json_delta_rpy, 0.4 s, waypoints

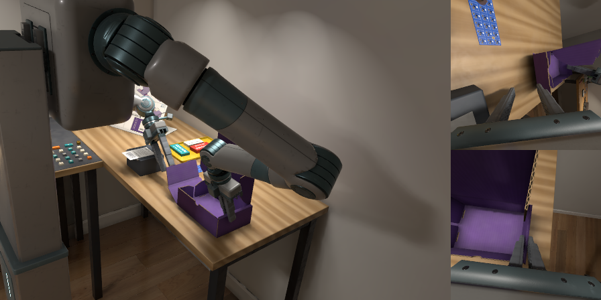R 435 -167 66, 34 0 -94, -1 -100 0, 11. L 434 211 76, -1 -69 -72, -1 -72 69, 59. Base. Camera -283 -891 766, 62 67 -42, 76 -64 10

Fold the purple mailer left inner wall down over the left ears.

{"right": {"position": {"x": -0.6, "y": -1.7, "z": -3.2}, "rotation": {"roll": 0.2, "pitch": 0.5, "yaw": 0.2}, "grip": 0.06}, "left": {"position": {"x": 0.1, "y": -63.6, "z": -11.3}, "rotation": {"roll": 0.1, "pitch": 0.2, "yaw": -0.1}, "grip": 0.50}, "base": {"forward": -0.7, "left": -0.6, "turn_left": 0.0}}
